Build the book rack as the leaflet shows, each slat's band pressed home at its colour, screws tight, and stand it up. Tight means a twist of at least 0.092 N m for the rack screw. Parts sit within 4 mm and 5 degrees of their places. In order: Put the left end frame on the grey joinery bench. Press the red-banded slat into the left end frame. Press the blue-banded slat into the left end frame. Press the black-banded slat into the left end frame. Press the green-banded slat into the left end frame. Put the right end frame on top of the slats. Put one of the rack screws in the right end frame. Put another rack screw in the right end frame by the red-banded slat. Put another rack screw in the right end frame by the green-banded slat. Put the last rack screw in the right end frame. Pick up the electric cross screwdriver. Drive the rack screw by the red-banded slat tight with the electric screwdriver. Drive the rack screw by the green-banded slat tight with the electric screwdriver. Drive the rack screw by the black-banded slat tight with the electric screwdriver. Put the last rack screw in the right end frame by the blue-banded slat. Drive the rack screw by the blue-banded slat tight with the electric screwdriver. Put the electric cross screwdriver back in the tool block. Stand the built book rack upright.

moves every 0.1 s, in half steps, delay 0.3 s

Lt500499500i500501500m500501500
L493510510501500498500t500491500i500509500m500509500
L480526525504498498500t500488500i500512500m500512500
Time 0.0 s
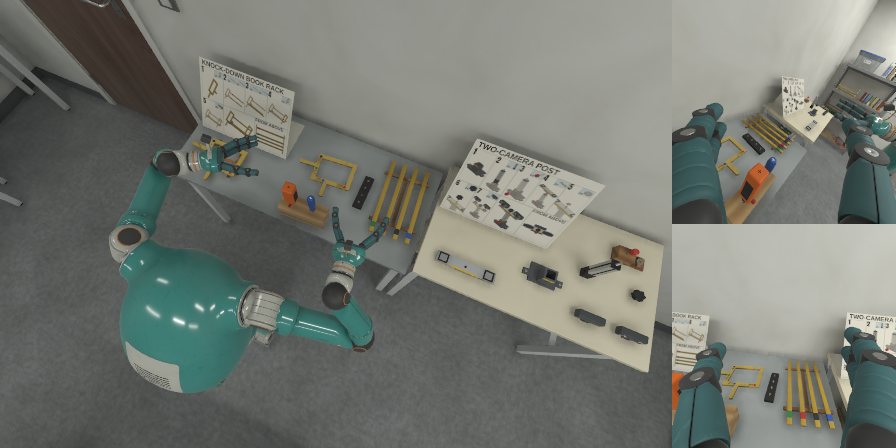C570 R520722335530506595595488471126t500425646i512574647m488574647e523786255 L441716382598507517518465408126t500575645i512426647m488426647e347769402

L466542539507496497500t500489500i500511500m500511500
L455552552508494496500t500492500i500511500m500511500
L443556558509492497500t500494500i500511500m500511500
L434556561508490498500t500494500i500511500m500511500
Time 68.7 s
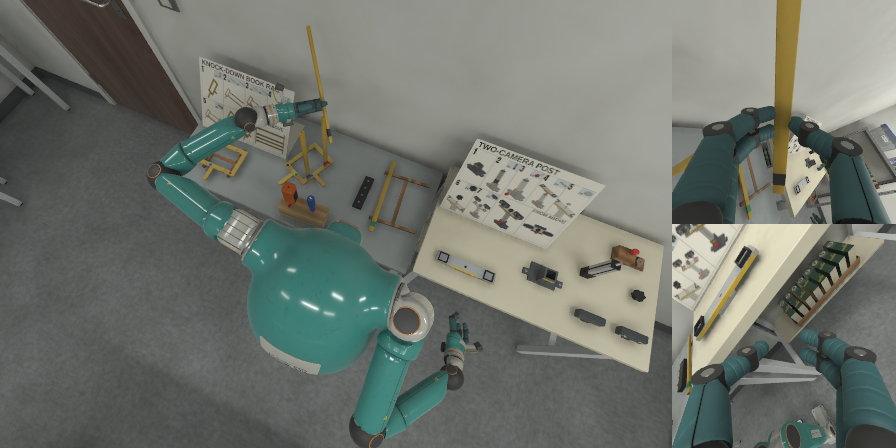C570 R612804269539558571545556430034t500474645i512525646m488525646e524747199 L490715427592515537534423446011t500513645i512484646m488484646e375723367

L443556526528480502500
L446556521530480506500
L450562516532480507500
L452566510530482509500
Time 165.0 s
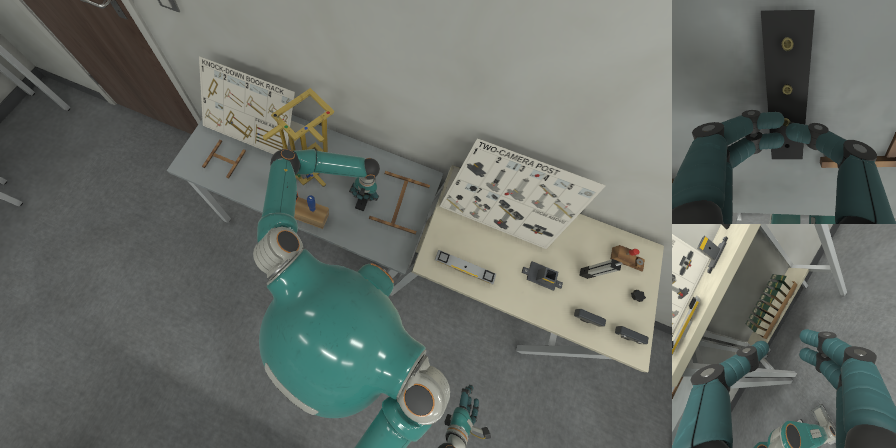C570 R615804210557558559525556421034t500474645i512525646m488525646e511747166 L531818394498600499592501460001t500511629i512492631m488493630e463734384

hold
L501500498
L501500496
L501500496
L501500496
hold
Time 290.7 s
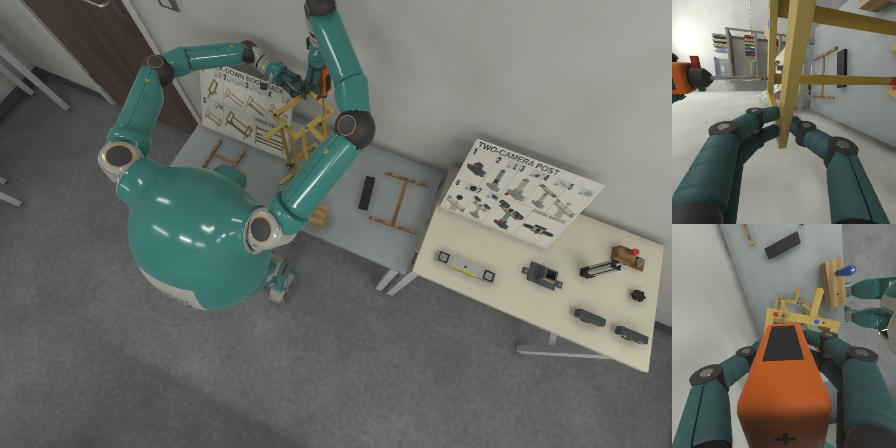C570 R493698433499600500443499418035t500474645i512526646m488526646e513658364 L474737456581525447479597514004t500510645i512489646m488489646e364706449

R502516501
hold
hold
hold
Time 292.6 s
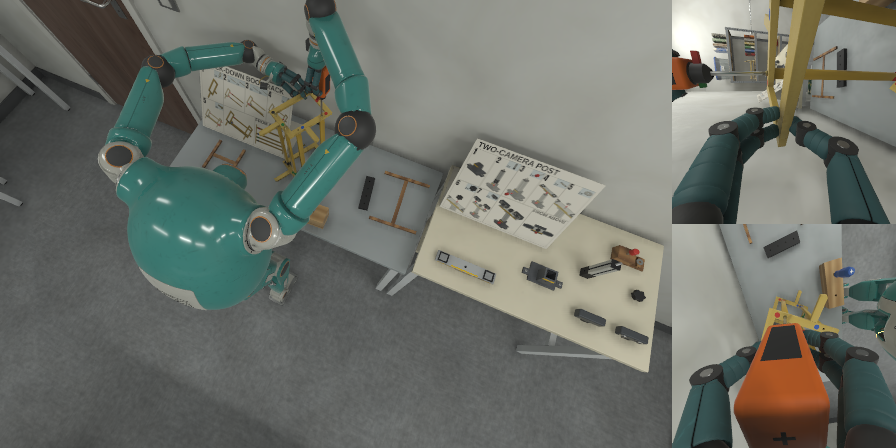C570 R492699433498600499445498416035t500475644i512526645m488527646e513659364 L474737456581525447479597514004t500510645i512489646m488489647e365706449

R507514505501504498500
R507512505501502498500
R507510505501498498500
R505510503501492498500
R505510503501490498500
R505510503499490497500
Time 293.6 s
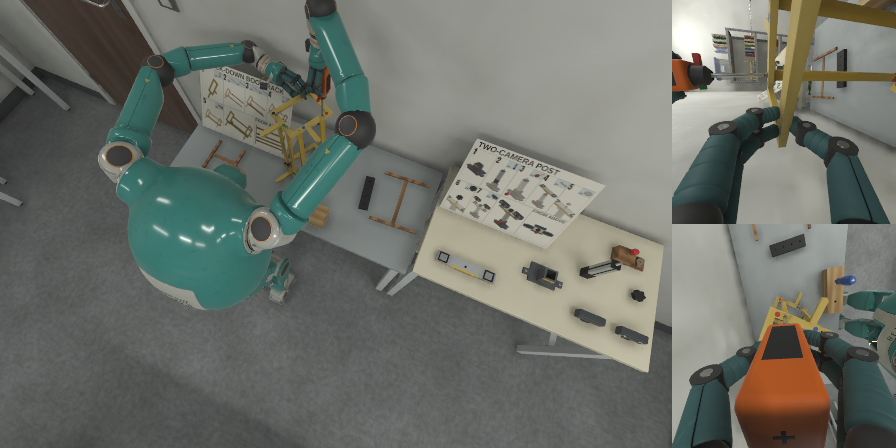C570 R492699433499600498455498411035t500474644i512527646m488527646e513659365 L474737456581525447479597514004t500510645i512489646m488489646e365706449

R503506502
R503504502
R501498503
R501490503
R497476501
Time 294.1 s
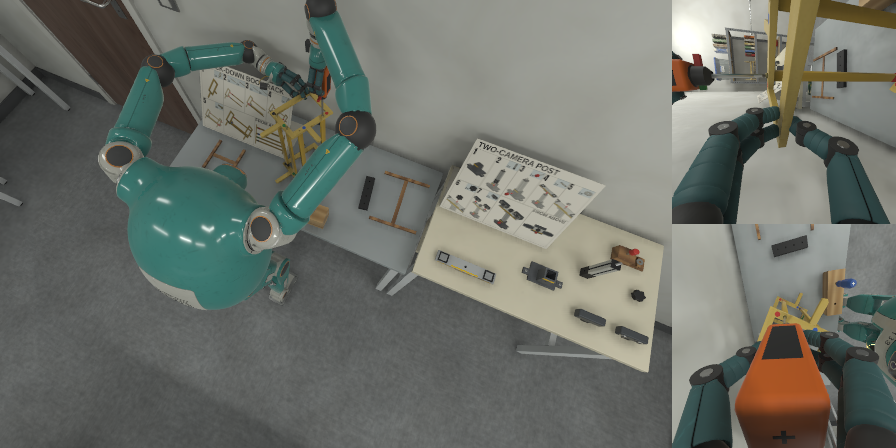C570 R492699433499600498458498409035t500474644i512527646m488527646e513660365 L474737456581525447479597514004t500510645i512489646m488489646e364706449

R491464496t500532486i500472490
R468472483501508498500
R444490471500512500500
R432502465500514500500
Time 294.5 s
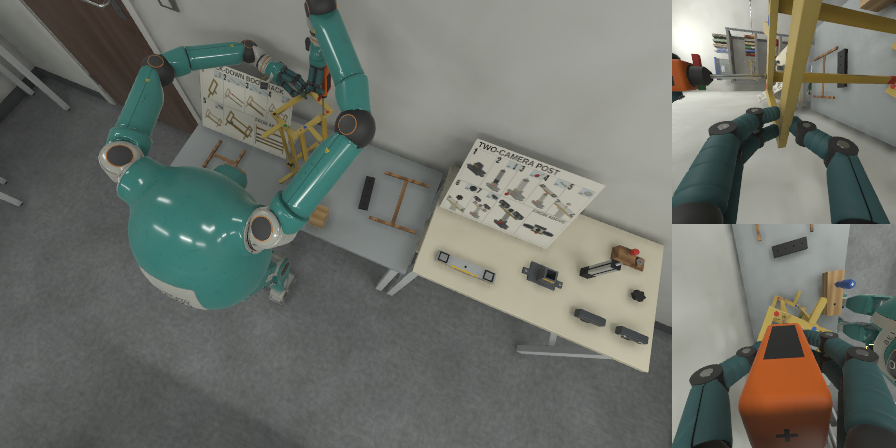C570 R492697433499600498458498409035t500474644i512527646m488527646e513659365 L474736456581525447479597514004t500510645i512489646m488489646e364705449

R430502464500516500500
R429500466500514500500
R433500466500514500500e484478491
R446502473500512500500e483478493
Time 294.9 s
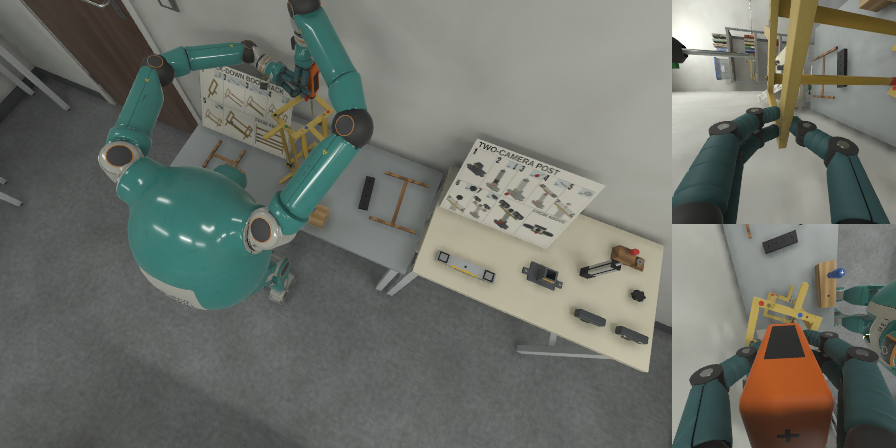C570 R482694428500600499451499413035t500474644i512527646m488527646e511655362 L474737456581525447479597514004t500510645i512489646m488489646e364706449

R462500481500508500500e488486496
R480500491
hold
R500500500499500502500
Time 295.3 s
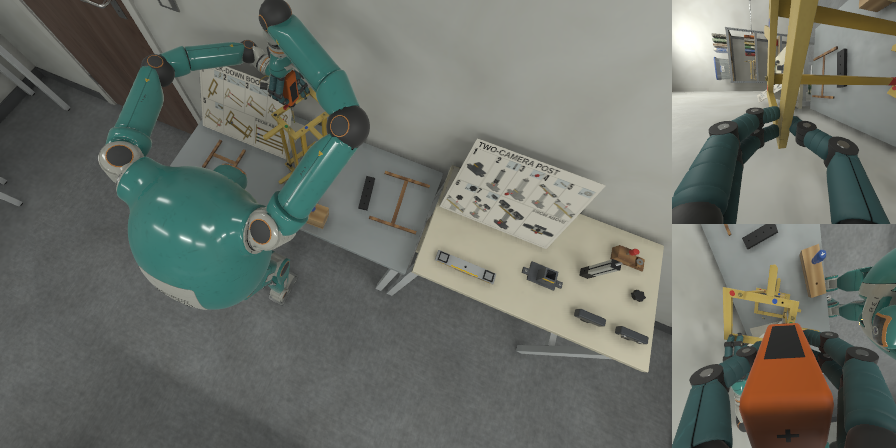C570 R467694420500600500442500419035t500474644i512527646m488527646e508651360 L474737456581525447479597514004t500510645i512489646m488489646e364706449

hold
hold
R498494496497500501500
R494490491
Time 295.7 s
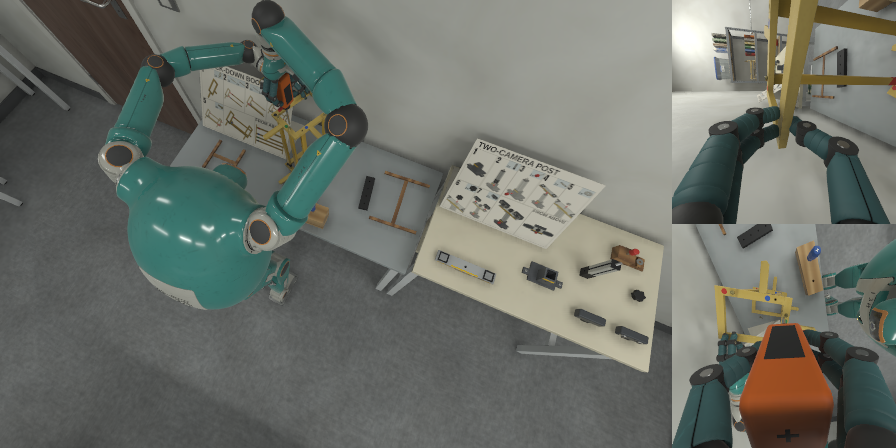C570 R465694419500600500441500420035t500474644i512527646m488527646e508650360 L474737456581525447479597514004t500510645i512489646m488489646e364706449

hold
hold
R501498498
hold
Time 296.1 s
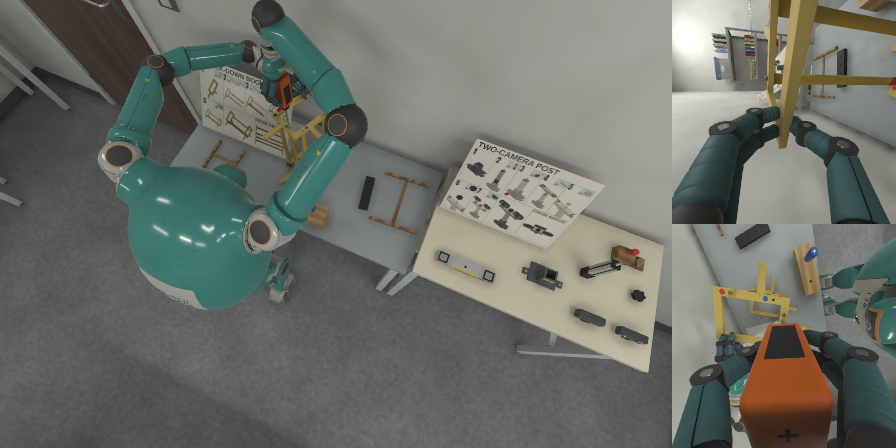C570 R464694418499600498441498420035t500474644i512527646m488527646e507650360 L474737456581525447479597514004t500510645i512489646m488489646e364706449

hold
R500502500
R502508501
hold
hold
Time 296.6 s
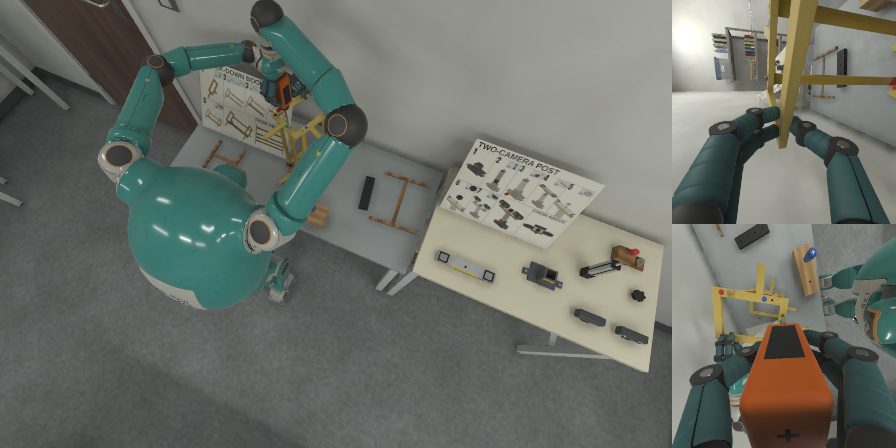C570 R464693418500600498441498420035t500474644i512527646m488527646e507650360 L474737456581525447479597514004t500510645i512489646m488489646e364706449

hold
hold
R500502500502500501500
R500506500
R501506498
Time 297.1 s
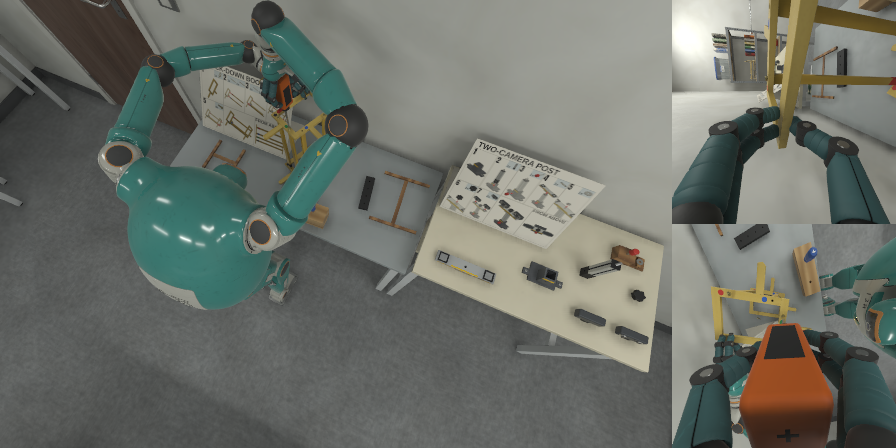C570 R464695418500600498441498420035t500474644i512527646m488527646e508650360 L474737456581525447479597514004t500510645i512489646m488489646e364706449

R501506498i500471489
R500508500
R500506500
R500498500 L500500500500500500500
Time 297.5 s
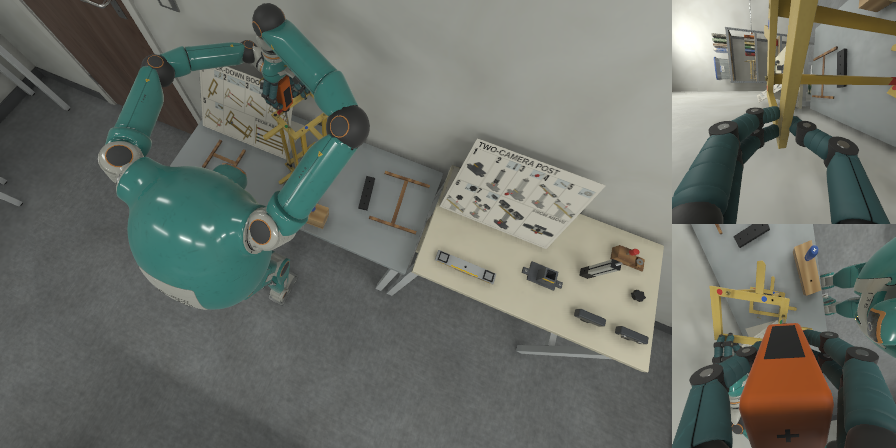C570 R464696418499600499441499420035t500474644i512527646m488527646e509651360 L474737456581525447479597514004t500510645i512489646m488489646e364706449

hold
hold
hold
hold
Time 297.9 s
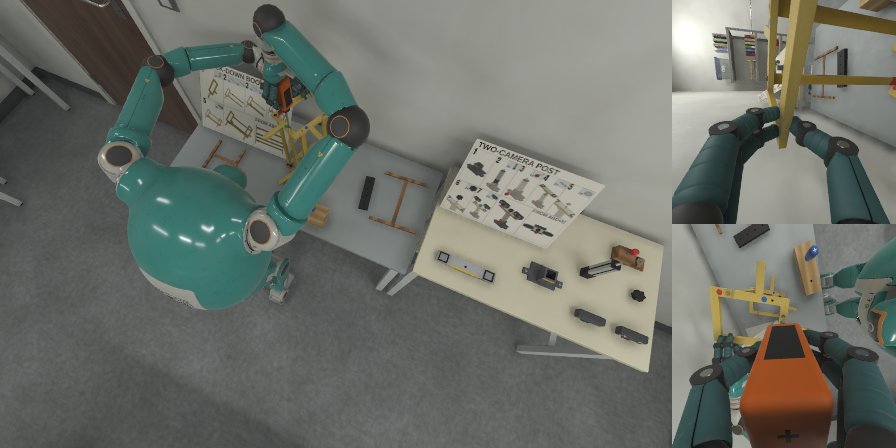C570 R464696418499600499441499420035t500474644i512527646m488527646e509651360 L474737456581525447479597514004t500510645i512489646m488489646e364706449

hold
R500500500
R500506500
R500510500
R500512500
R502514501
hold
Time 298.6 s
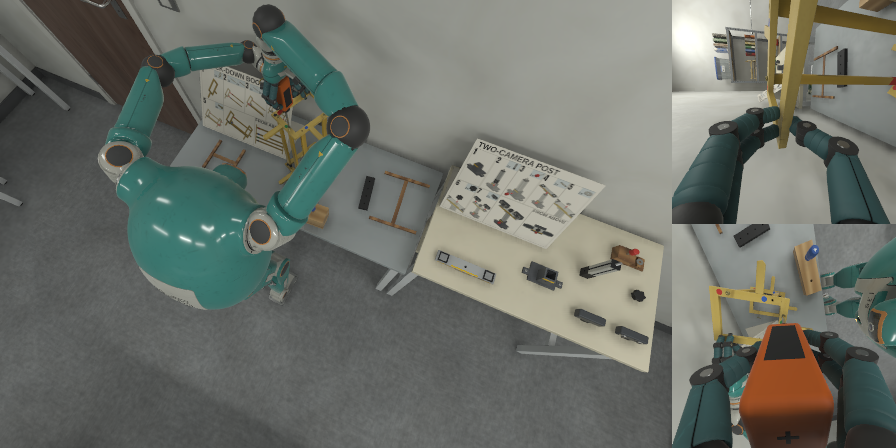C570 R464696418499600499441499420035t500474644i512527646m488527646e509651360 L474737456581525447479597514004t500510645i512489646m488489646e364706449

hold
R501514498
hold
hold
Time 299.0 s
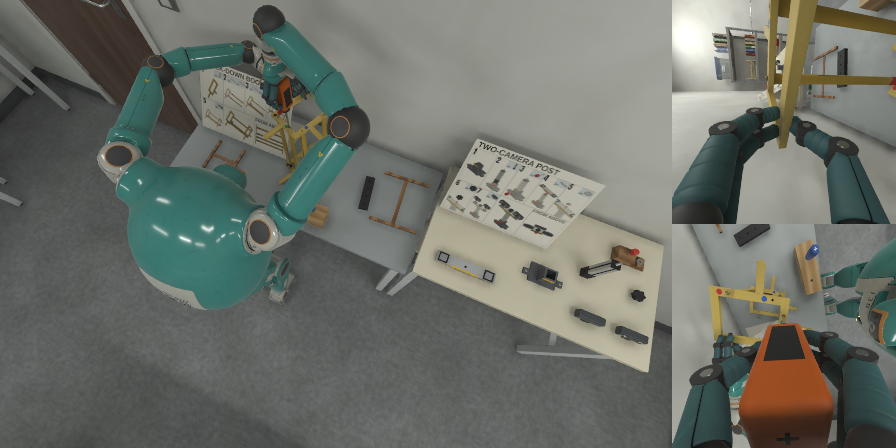C570 R464697418499600499441499420035t500474644i512527646m488527646e509651360 L474737456581525447479597514004t500510645i512489646m488489646e364706449

hold
hold
R500512500
R500512500
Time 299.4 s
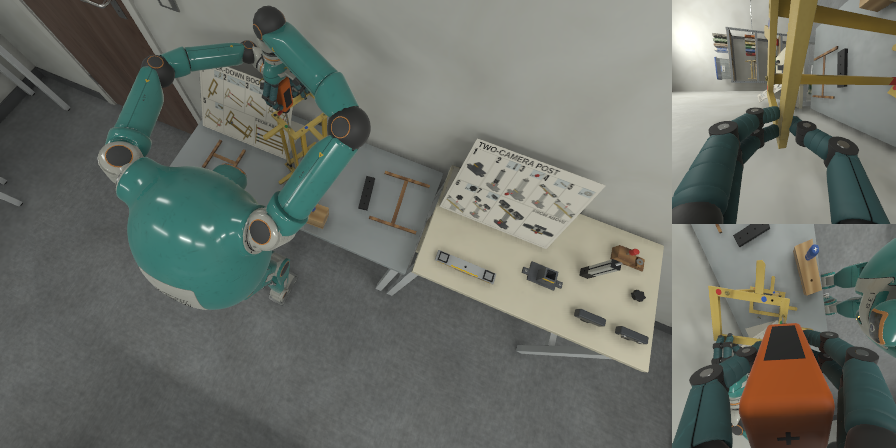C570 R464697418499600499441499420035t500474644i512527646m488527646e509651360 L474737456581525447479597514004t500510645i512489646m488489646e364706449

R500512500
R502514501
hold
hold
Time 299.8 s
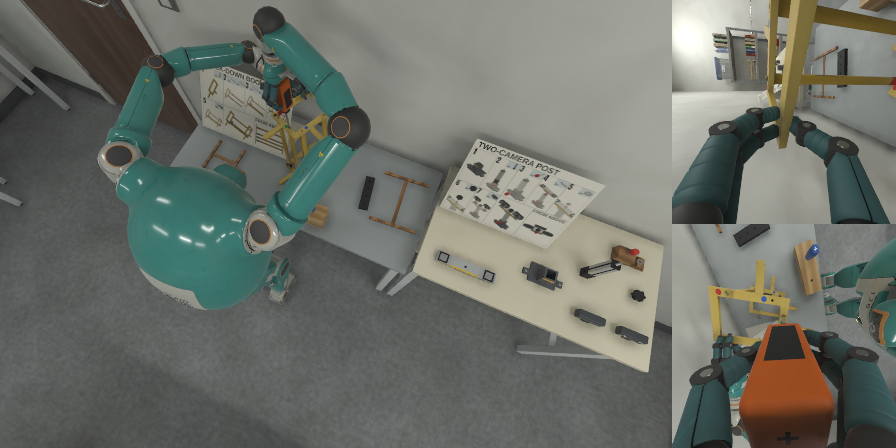C570 R464697418499600499441499420035t500474644i512527646m488527646e509651360 L474737456581525447479597514004t500510645i512489646m488489646e364706449

R500512500
R500512500
R500514500
hold
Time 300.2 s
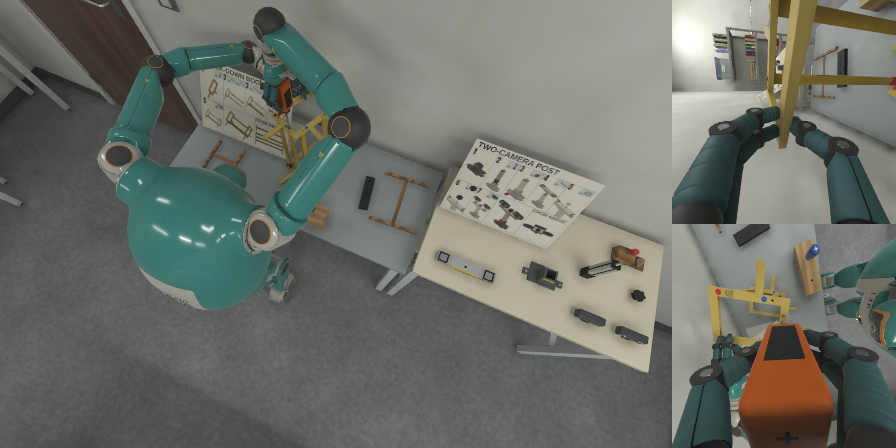C570 R464698418499600499441499420035t500474644i512527646m488527646e509651360 L474737456581525447479597514004t500510645i512489646m488489646e364706449

hold
hold
R501514498
hold
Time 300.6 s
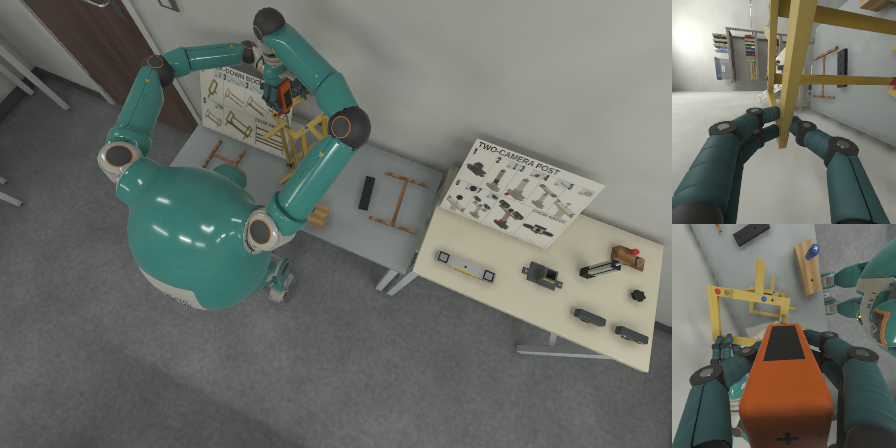C570 R464698418499600499441499420035t500474644i512527646m488527646e509652360 L474737456581525447479597514004t500510645i512489646m488489646e364706449

hold
R502514501
hold
hold
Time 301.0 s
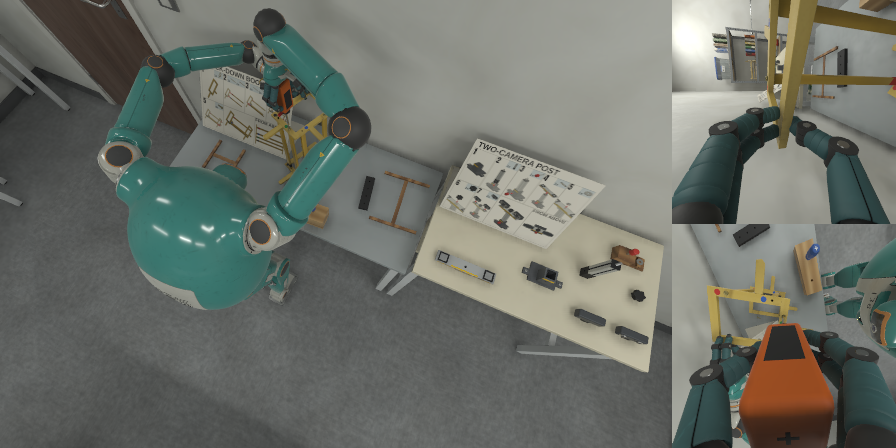C570 R464698418499600500441499419035t500474644i512527646m488527646e510652360 L474737456581525447479597514004t500510645i512489646m488489646e364706449

R500514500
hold
hold
R500514500
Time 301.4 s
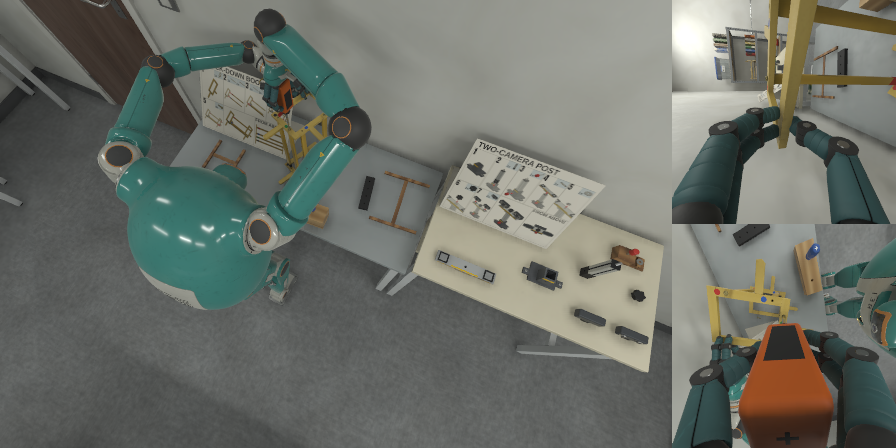C570 R464699418499600499441499419035t500474644i512527646m488527646e510652360 L474737456581525447479597514004t500510645i512489646m488489646e364706449

hold
R503514499
hold
R500514500
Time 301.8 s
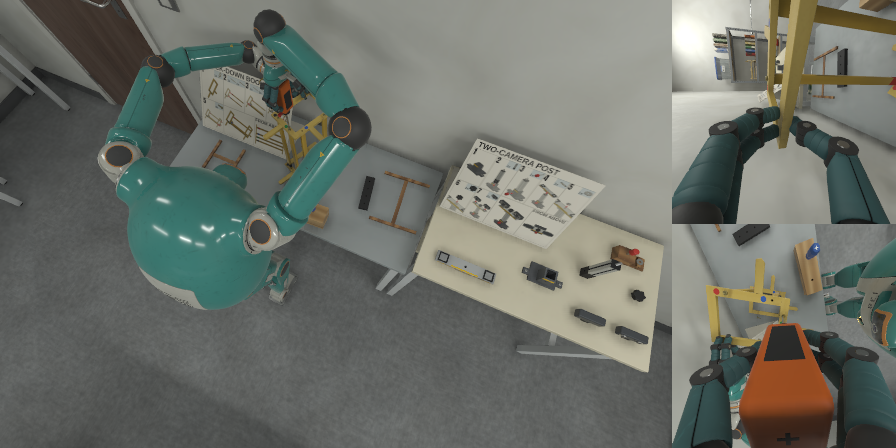C570 R464699418499600500441499419035t500474644i512527646m488527646e510652360 L474737456581525447479597514004t500510645i512489646m488489646e364706449

hold
R504516501
hold
R504514501
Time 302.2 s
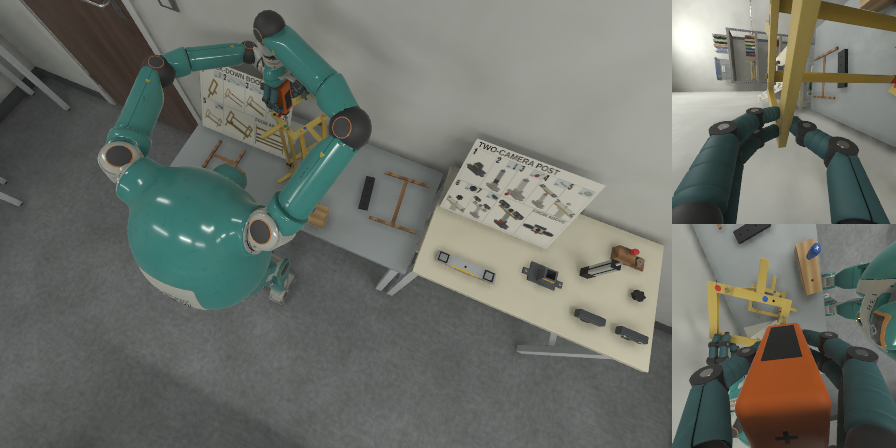C570 R464699418499600500443499418035t500474644i512526646m488527646e510652360 L474737456581525447479597514004t500510645i512489646m488489646e365706449

hold
hold
R504516501
hold
R504514501
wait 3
R504512501498506499500
R504510501498502499500
R504510501498496499500
R503510499498490499500
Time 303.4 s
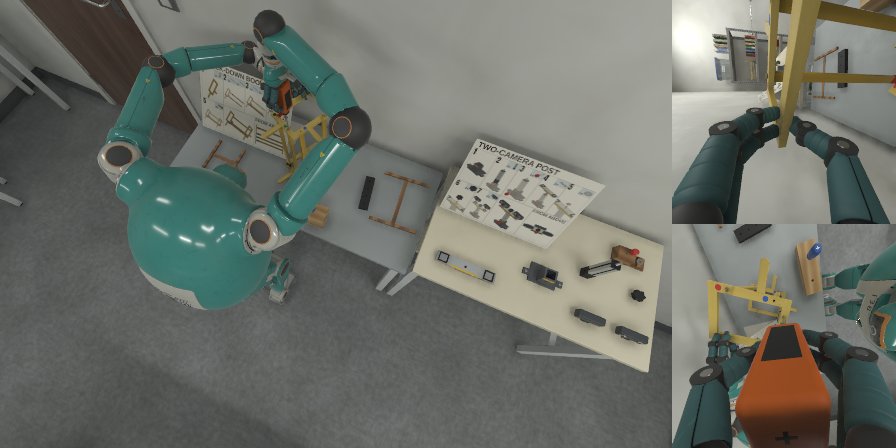C570 R464699418499600500443499418035t500474644i512526646m488527646e510652360 L474737456581525447479597514004t500510645i512489646m488489646e365706449

R503510499498486499500
R503510499498486499500
R502510501498488499500
R502508501500490500500
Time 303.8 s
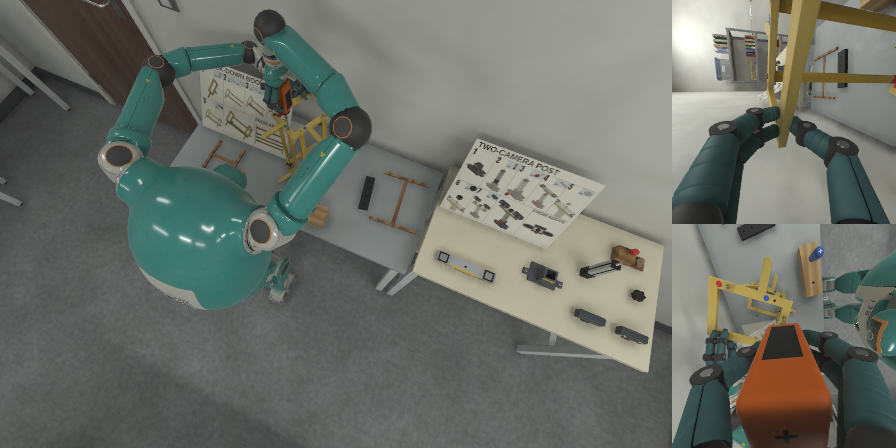C570 R464699418499600499449499414035t500474644i512526646m488527646e510653360 L474737456581525447479597514004t500510645i512489646m488489646e365706449

R502508501
hold
R502506501498500499500
R502502501
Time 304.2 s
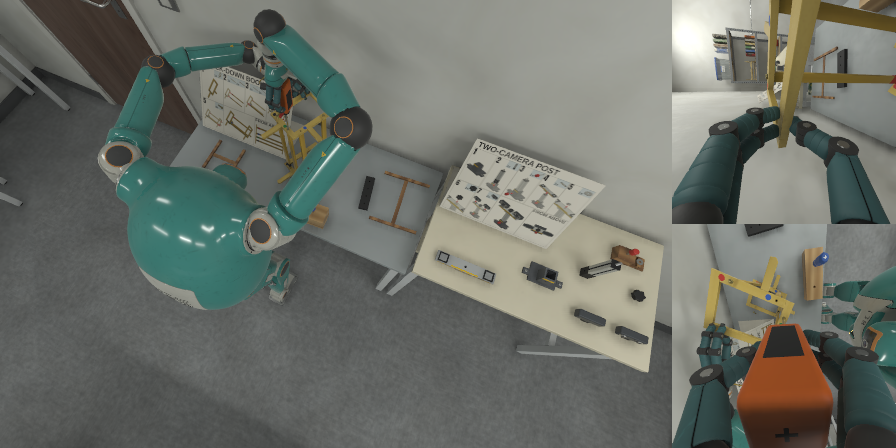C570 R464699418499600499459499409035t500474644i512526646m488527646e511653361 L474737456581525447479597514004t500510645i512489646m488489646e364706449

R499496502
R499488502
R499474502
R495466504500502500500
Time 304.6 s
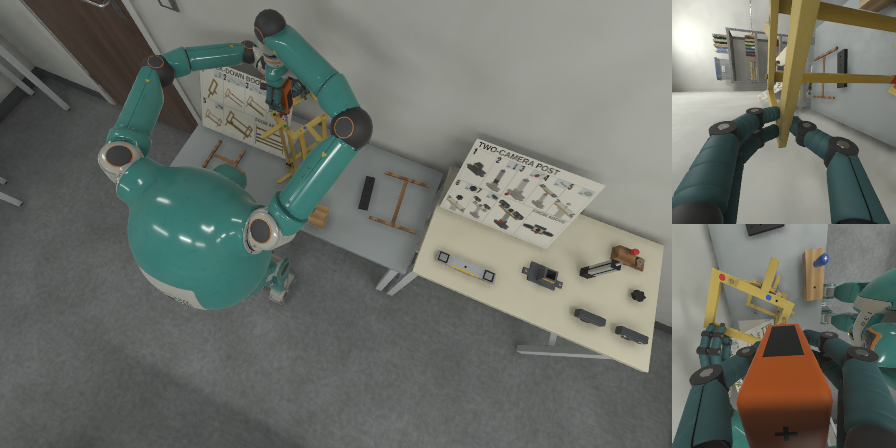C570 R464699418499600499459498409035t500474644i512526646m488527646e511654361 L474737456581525447479597514004t500510645i512489646m488489646e364706449

R484476516500510500500
R476492532498520499500
R469500542498524499500
R467502541499524497500
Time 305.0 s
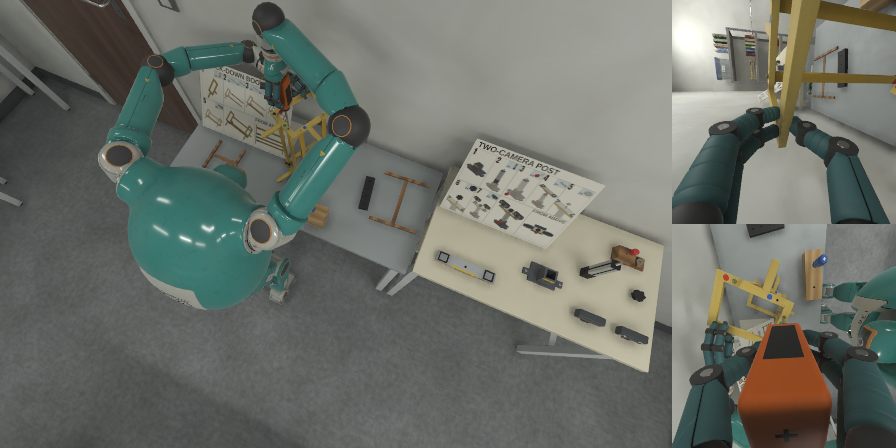C570 R464694418499600499458498409035t500474645i512526646m488527646e509652361 L474736456581525447479597514004t500510645i512489646m488489646e364706449

R473500532501520498500
R482500522500516500500t500532487i500471488
R492498512
hold
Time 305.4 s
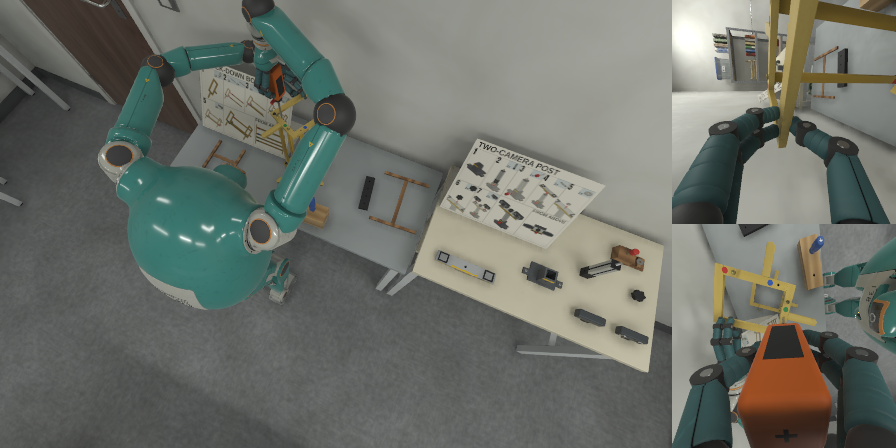C570 R458694426500600498444498417035t500474645i512526646m488527646e500651368 L474737456581525447479597514004t500510645i512489646m488489646e364706449

R500498500
R500500500
hold
hold
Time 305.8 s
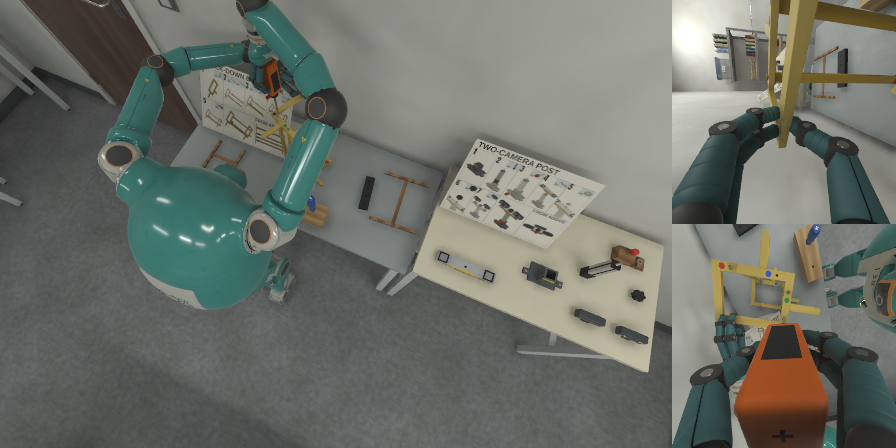C570 R455694429500600497438498422035t500473645i512526646m488526646e497651371 L474737456581525447479597514004t500510645i512489646m488489646e364706449

hold
R494494501504500501500
R488490504507500500500
R490490500
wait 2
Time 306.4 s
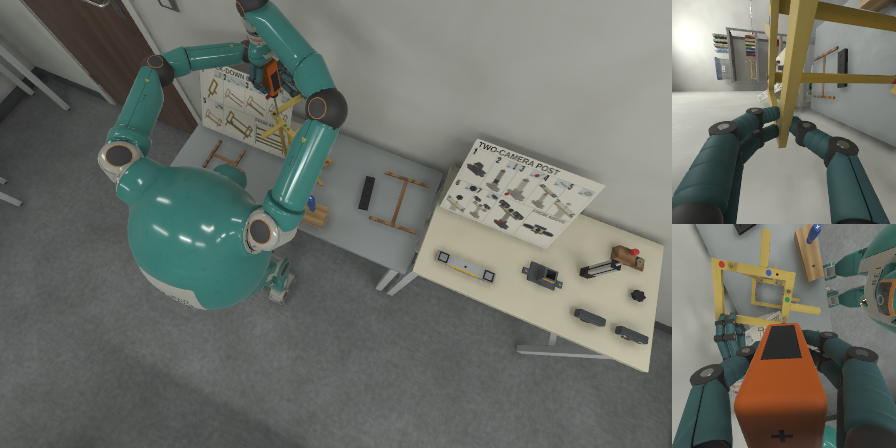C570 R455694430500600499438499421035t500473645i512526646m488526646e497651371 L474737456581525447479597514004t500510645i512489646m488489646e364706449

hold
hold
R500504500
R500508500
R501506498501500498500
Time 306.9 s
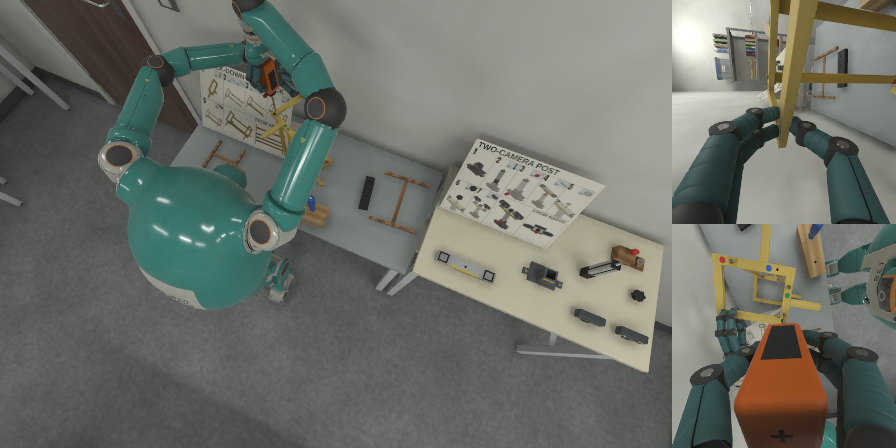C570 R453693430500600501438501421035t500473645i512526646m488526646e496650371 L474737456581525447479597514004t500510645i512489646m488489646e364706449

hold
R500498500
hold
hold
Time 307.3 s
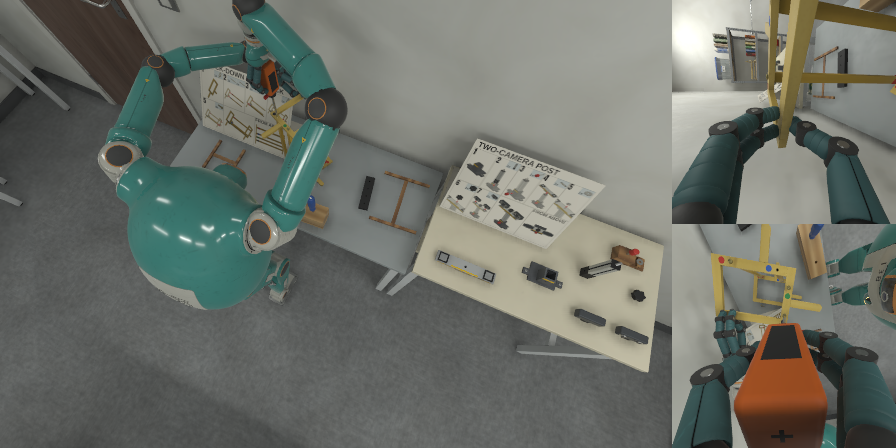C570 R453694430501600501438501421035t500473645i512526646m488526646e497651371 L474737456581525447479597514004t500510645i512489646m488489646e364706449

R500502500
R500504500499500502500
R500506500
R500506500
R500506500
